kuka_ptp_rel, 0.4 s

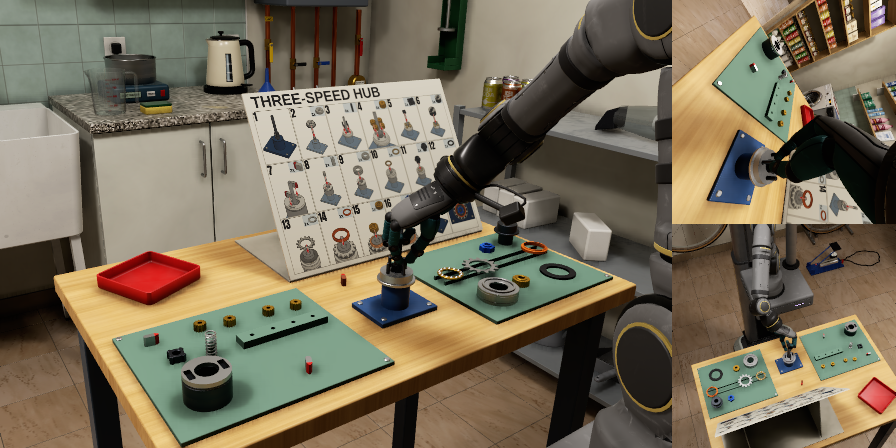R joints 20 8 -3 118 54 47 -131, 467 -57 82, 31 -15 -94, 42 91 -1, 0, tips 12 32 105, 14 47 105, 5 37 60. Torso joints 530. Base. Camera -116 465 422, 77 -54 -36, -56 -83 3

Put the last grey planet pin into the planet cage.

PTP_REL {A1 0.04, A2 0.35, A3 0.10, A4 0.40, A5 0.58, A6 -0.47, A7 -0.79}
GRIP(0.1)
